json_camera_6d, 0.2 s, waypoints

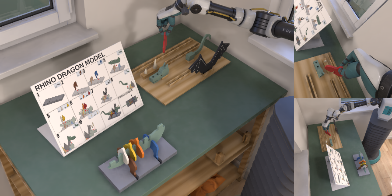R 77 -288 1609, -3 72 70, -98 -16 13, 0, tips 15 35 124, 16 55 126, 7 44 71, -10 41 63, -21 39 57. Base. Camera 1152, 3 -72 -70
{"arm": {"position": [0.077, -0.288, 1.609], "rotation": [-0.203, 0.679, -0.705, -0.979, -0.163, 0.126], "gripper": 0.000, "thumb": [0.015, 0.035, 0.124], "index": [0.016, 0.055, 0.126], "middle": [0.007, 0.044, 0.071], "ring": [-0.010, 0.041, 0.063], "little": [-0.021, 0.039, 0.057]}, "base": [0.000, 0.000, 0.000]}

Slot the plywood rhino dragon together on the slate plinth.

{"arm": {"position": [0.072, -0.283, 1.591], "rotation": [-0.140, 0.686, -0.714, -0.990, -0.121, 0.079], "gripper": 0.000, "thumb": [0.015, 0.039, 0.124], "index": [0.016, 0.051, 0.125], "middle": [0.007, 0.044, 0.071], "ring": [-0.010, 0.041, 0.063], "little": [-0.021, 0.039, 0.056]}, "base": [0.000, 0.000, -0.001]}
